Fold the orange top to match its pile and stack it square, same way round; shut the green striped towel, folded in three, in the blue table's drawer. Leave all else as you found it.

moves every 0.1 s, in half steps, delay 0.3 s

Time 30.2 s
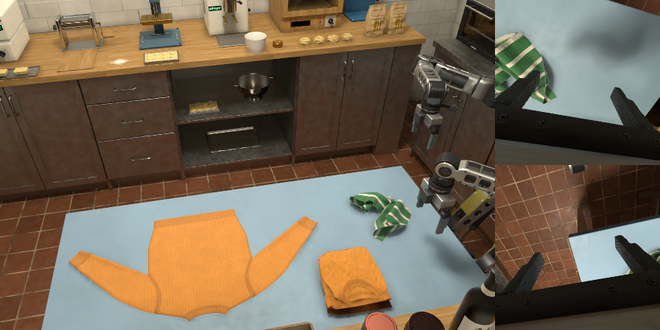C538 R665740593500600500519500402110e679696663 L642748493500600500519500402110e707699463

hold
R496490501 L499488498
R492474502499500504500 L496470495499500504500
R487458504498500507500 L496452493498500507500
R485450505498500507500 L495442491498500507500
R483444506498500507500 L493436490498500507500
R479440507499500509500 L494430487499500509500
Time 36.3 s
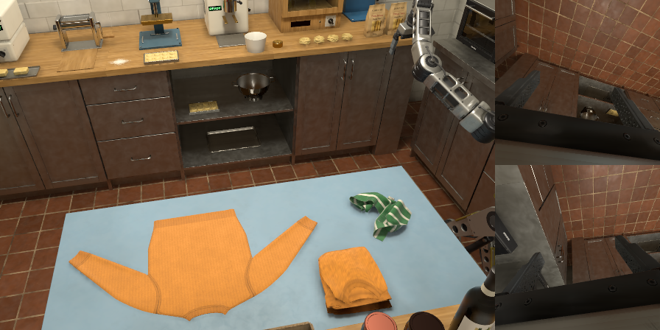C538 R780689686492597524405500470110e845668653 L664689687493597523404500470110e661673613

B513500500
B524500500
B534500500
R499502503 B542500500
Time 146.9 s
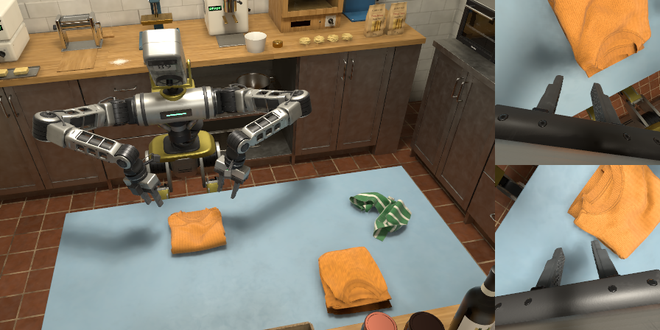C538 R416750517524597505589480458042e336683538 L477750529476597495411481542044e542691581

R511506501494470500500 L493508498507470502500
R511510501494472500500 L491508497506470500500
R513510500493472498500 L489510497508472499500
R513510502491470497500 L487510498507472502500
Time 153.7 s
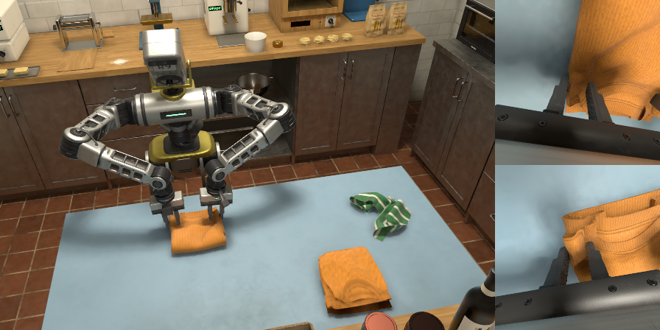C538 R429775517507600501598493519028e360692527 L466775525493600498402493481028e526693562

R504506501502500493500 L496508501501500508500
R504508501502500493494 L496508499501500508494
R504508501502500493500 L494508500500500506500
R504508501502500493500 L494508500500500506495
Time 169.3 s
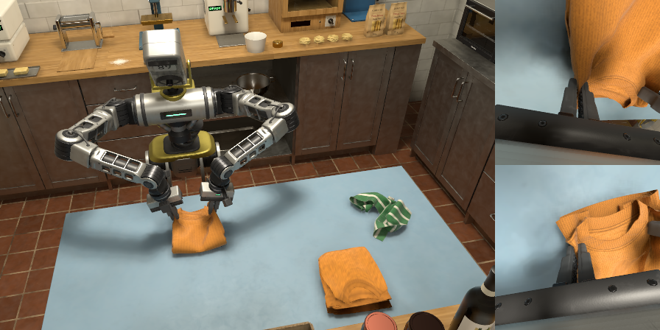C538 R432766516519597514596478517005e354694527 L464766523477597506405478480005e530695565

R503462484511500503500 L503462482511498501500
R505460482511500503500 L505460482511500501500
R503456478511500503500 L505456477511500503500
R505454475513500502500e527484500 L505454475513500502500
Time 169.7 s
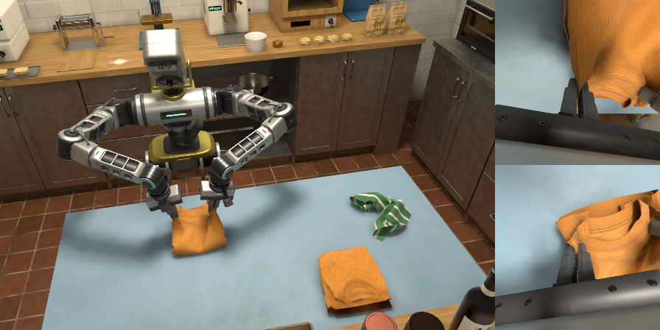C538 R433760513518596520597479515005e357693527 L464760520475596511405478478005e528693564

R506452473513500502500e533488498 L504452473515500501500
R505452469513500502500e537494497 L505450471513500502500
R503452472514500504500 L505450471513500502500
R505450477514500504500 L505450477514500504500
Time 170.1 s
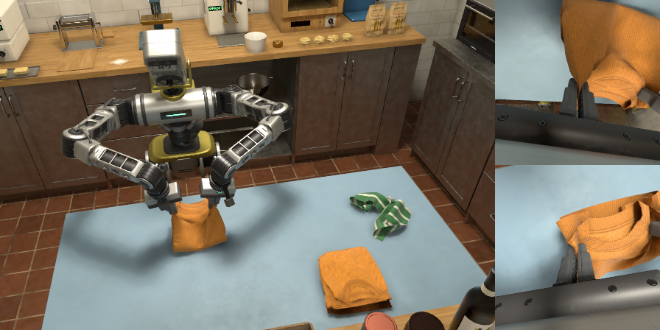C538 R434751509516594529597479513005e362691527 L465751515474594520405479476005e523692561

R503446489511500503500 L503448489513500502500
R500444500509500501500 L499444498511498501500
R499442509509500501500 L498442507507500502500
R497444511507500502500 L498442513506500500500
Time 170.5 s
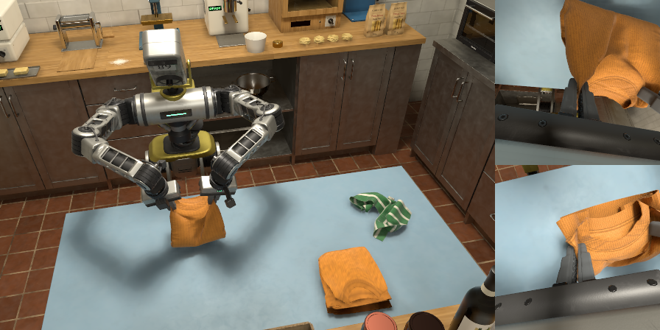C538 R435741503514591538597480511005e371689526 L466741509472592529406480474005e515690556

R498448513504500501500 L499446515506500500500
R497450516 L497450516
R497452518 L497454516
R495456518 L497456518
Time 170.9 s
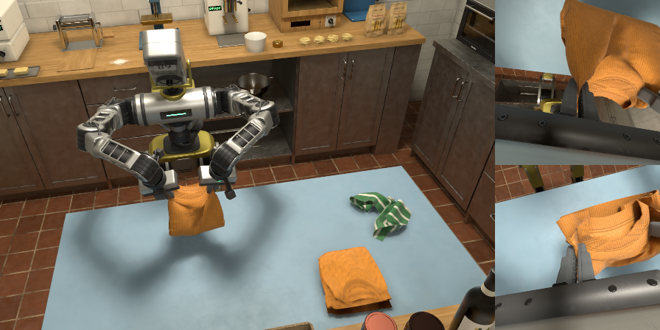C538 R435727504513588545598481510005e374686527 L466727510471589536406480472005e512686555

R495462518e492476509 L498462520
R496464520e492476509 L496466520
R496470520e492482507 L496470520
R497476516 L497474516e504480511
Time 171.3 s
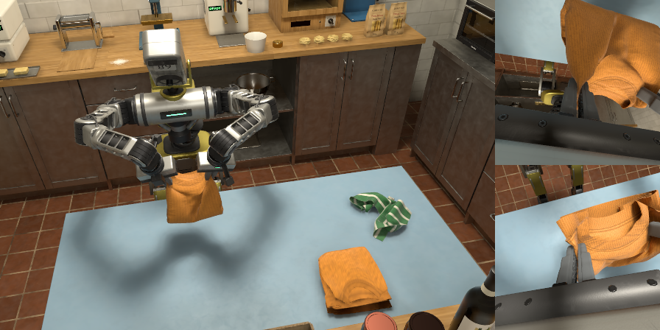C538 R434718507513588545598481510005e373681529 L465718513471588538406481472005e512681557

R499486509 L499486509
hold
L502500499
hold
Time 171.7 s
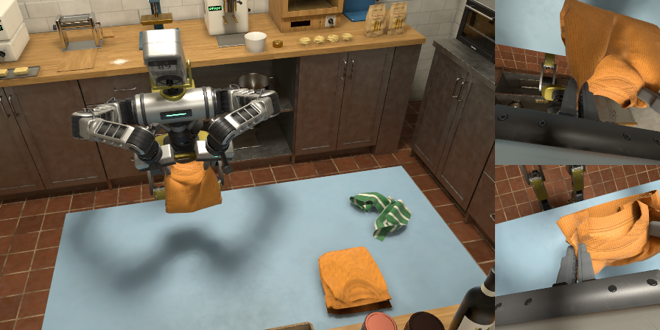C538 R433710511513588545598481510005e371677530 L465710517471588538406481472005e513677560

hold
hold
hold
hold
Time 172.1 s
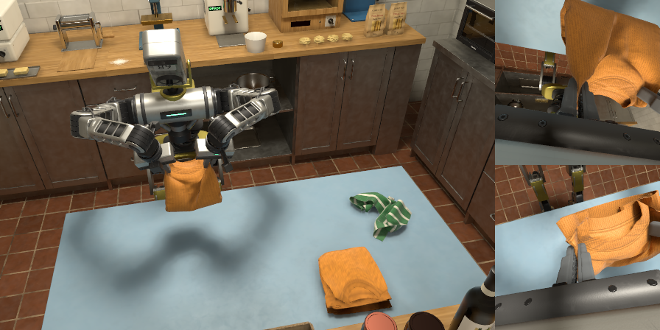C538 R433709512513588546598481510005e371676531 L465709518471588538406481472005e513677560

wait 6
L500500500
hold
hold
hold
B500500503
B500500508
B498500515
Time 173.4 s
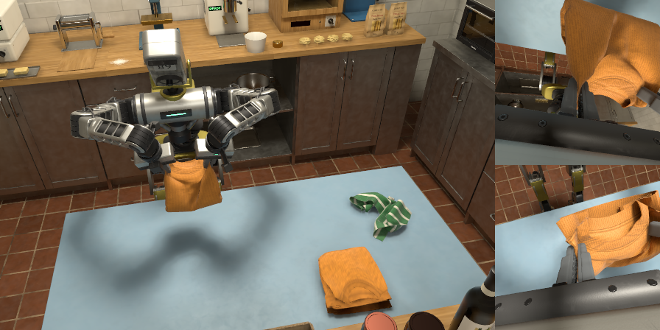C538 R433709512513588546598481510005e371676531 L465709518471588538406481472005e513677560

B497500522
B496500528
B496500534
B495500540
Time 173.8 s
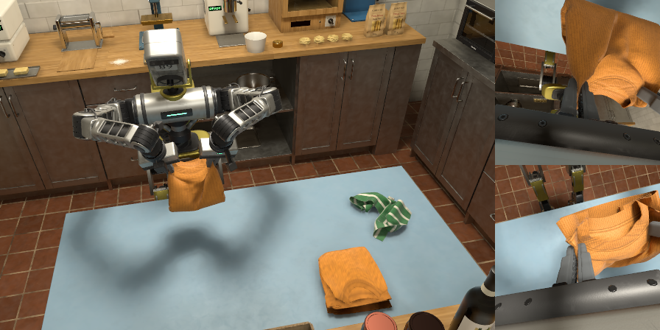C538 R437709513512588546597481513005e373676530 L468709520470588537407481469005e514677562

L503500501 B494500547
L503500501500498500500 B493499552
R503500501 B492499557
B491500561
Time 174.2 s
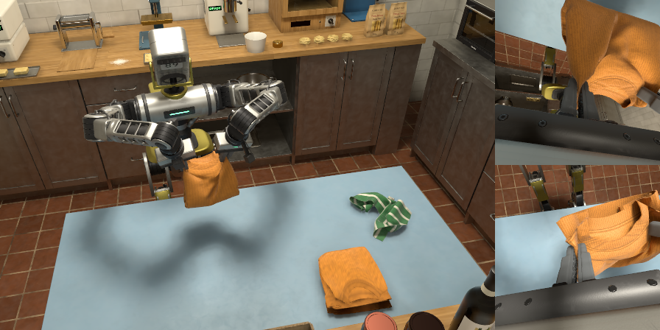C538 R448709517506588547595481524005e382676527 L479709527466588533411481459005e520677574

B491500566
L501498502 B491499570
B491499573
B490499576
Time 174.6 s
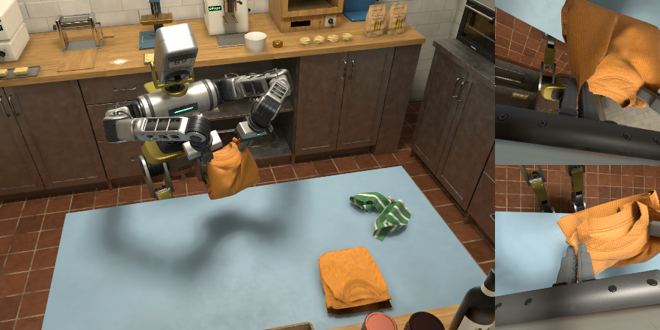C538 R466709526498588547589481540004e398677524 L494709542460588526420481443005e526677595

L501500502 B489499579
B489499581
B490500582
B490500582
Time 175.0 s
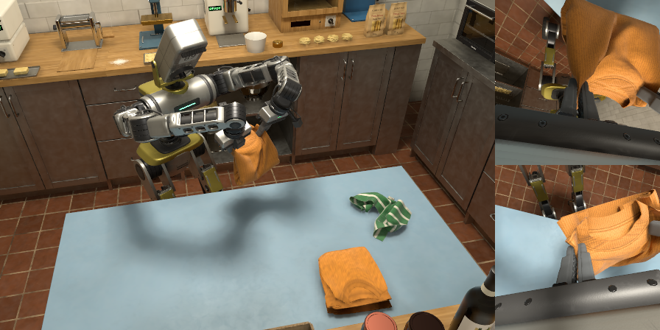C538 R485709543487588546578481560004e419677525 L509709564455588516435480426005e528677622

B489499583
B488499583
R498498501 B489499582
B490499580
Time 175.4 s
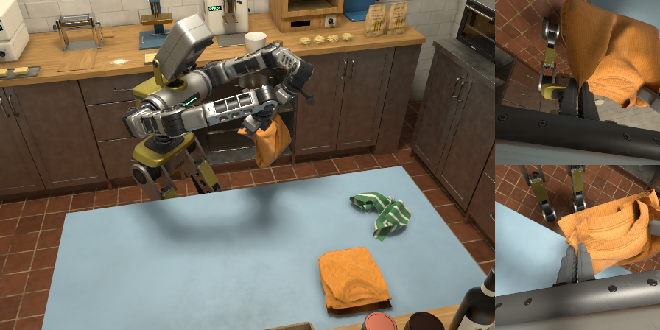C538 R502709565476588541560481577004e442677531 L519709592452588504456480412005e523677653

B490499578
B490499575
B490499573
B491500569
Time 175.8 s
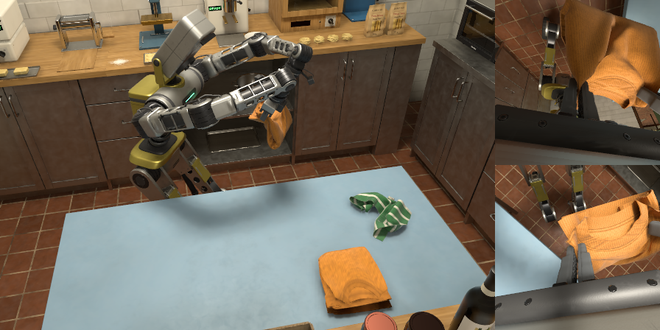C538 R512709591466588533539481590004e463676544 L522709622453588492480480404005e510677681

B491500565
B492500561
R499500498 B493499556
B493499551
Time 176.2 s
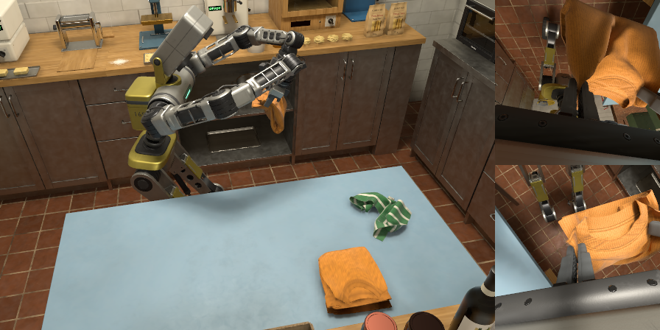C538 R515709615460588525518481596004e478676558 L518709647456588482501480402005e493677703

R501500497 L501500497 B494500546
B495500540
B496500533
B496500527
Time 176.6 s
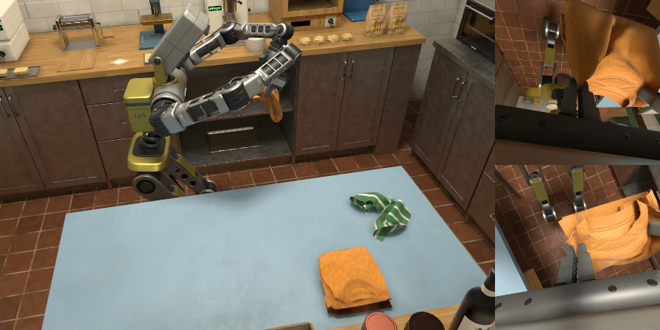C538 R514709633456588518502481598004e487676572 L511709665459588475518480404005e477677717

B497500521
R499500498 B498500514
L501500497 B499500507
B502500502
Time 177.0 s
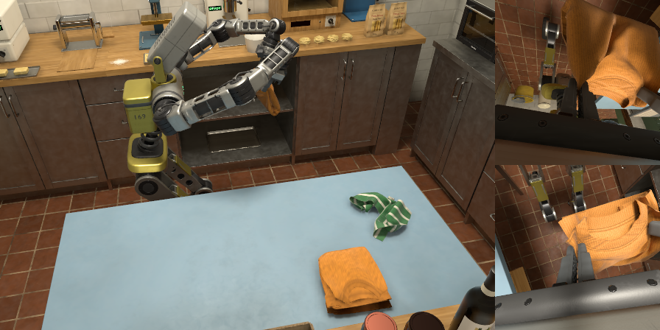C538 R512709644455588514492481598004e492676581 L506709676462588471527480406005e466677724

B509500500
R502500499 B519500499
B528500500
B537500500
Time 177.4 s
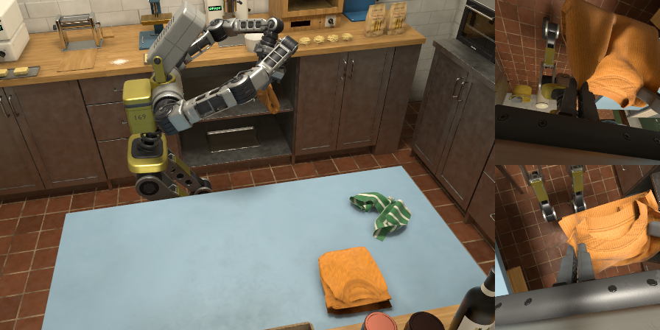C538 R512709646455588513490481598004e493676583 L505709677463588470529481406005e463677726

B545500500
B552500500
B558500500
B562500500
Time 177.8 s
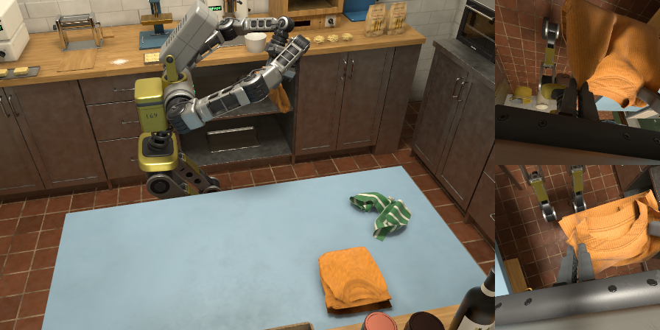C538 R525709648455588513490481598004e504676585 L519709680463588470529481406005e474677728

B565500500
B567500500
B567500500
B566500500
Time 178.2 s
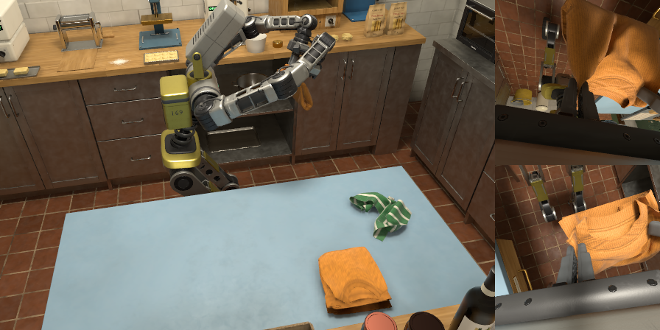C538 R551709653455588513490481598004e529676590 L545709685463588470529481406005e499677733

B564500500
B560500500
B555500500
B549500501
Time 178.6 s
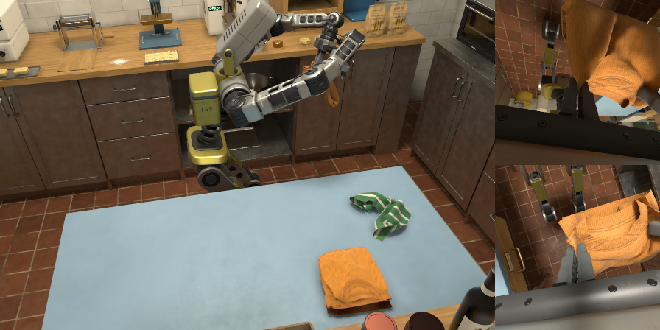C538 R580709659454588513490481598004e558676596 L574709691463588470529481406005e528677738

B542500501
B534500500
B524500499
B515500500
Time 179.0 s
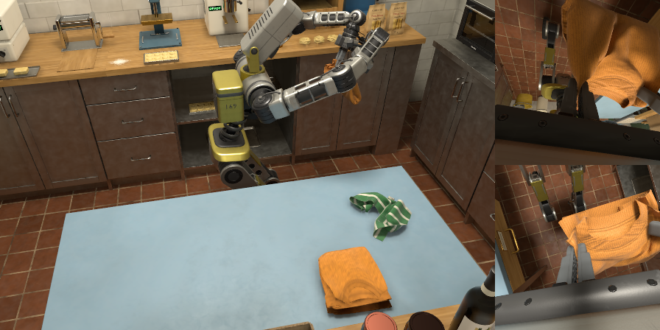C538 R604709664454588513490481598004e582677601 L597709695462588470529481406005e553677743

hold
B501500497
B501500490
B503500483
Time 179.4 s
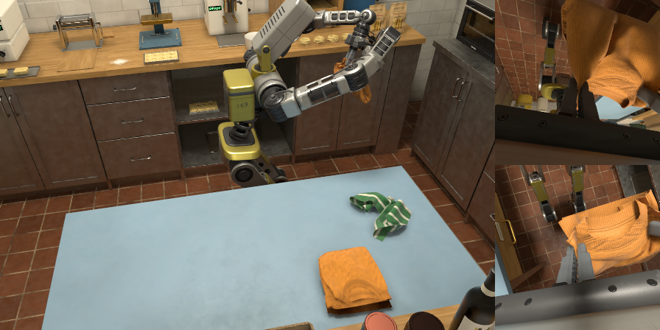C538 R613709666454588513490481598004e594677603 L607709697462588470529481406005e564677746

B504500477
B506500471
B507500464
R501500497 B508500458
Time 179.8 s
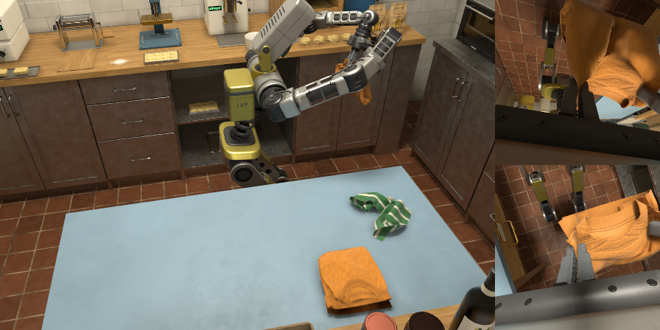C538 R613709663455588514493481598004e593676601 L608709694462588471526480405005e567677744

L501500497500502500500 B508500453
B509499448
B510499442
R499500498 B511499437
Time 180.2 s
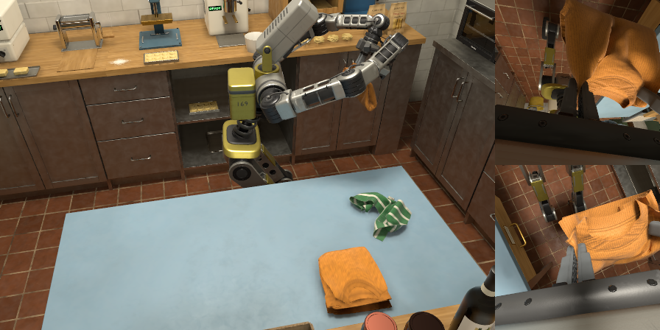C538 R616709651457588519503481598004e589676592 L614709683459588476516481403005e579677737

B512500433
B512500430
B513499426
B513499423
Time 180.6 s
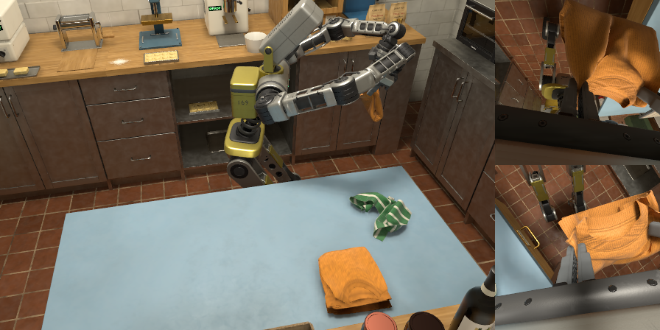C538 R618709629461588527523481595004e581677578 L623709660455588485495481402005e597677722

R499500498501502502500 L499500498 B514499421
B514499419
B514499418
B514499418
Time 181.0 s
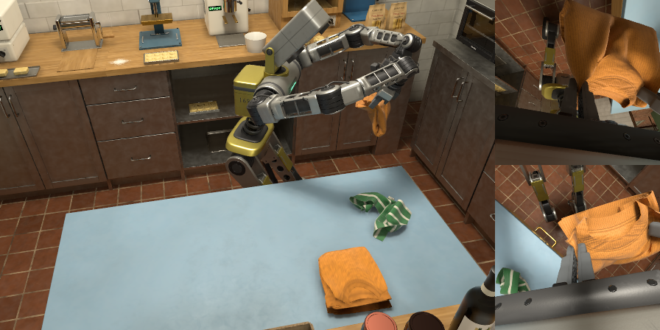C538 R614709604469588536544480587004e567676563 L626709633452588496473481406005e615677700

B515499417
B515499417
R499500498498500501500 B514499418
B514498420
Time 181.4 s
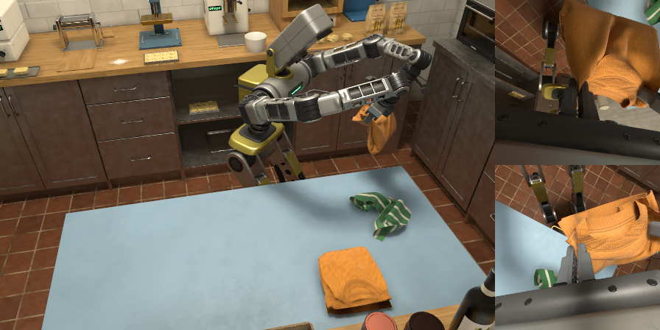C538 R604709578478588543565480573004e548677550 L623709604453588508450481416005e628677671

B513499422
B513499425
B513499428
B512499431
